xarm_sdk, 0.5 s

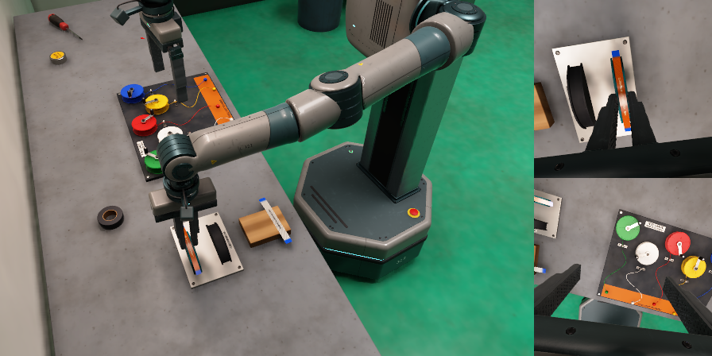R 735 -7 263, 0 0 -100, 0 -100 0, 128. L 847 284 51, 5 -1 -100, 99 -14 5, 16. Camera 1017 908 939, -35 -58 -74, -86 51 0
right.set_servo_cartesian([734.6, -7.2, 262.7, 179.9, 0.1, 0.0])
right.set_gripper_position(850)
left.set_servo_cartesian([847.2, 283.8, 51.4, 177.1, 0.0, 81.7])
left.set_gripper_position(108)

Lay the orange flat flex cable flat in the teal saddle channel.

right.set_servo_cartesian([735.0, -7.3, 262.5, 180.0, 0.1, 0.0])
left.set_servo_cartesian([841.6, 285.0, 96.4, 176.8, 0.3, 81.7])
left.set_gripper_position(292)
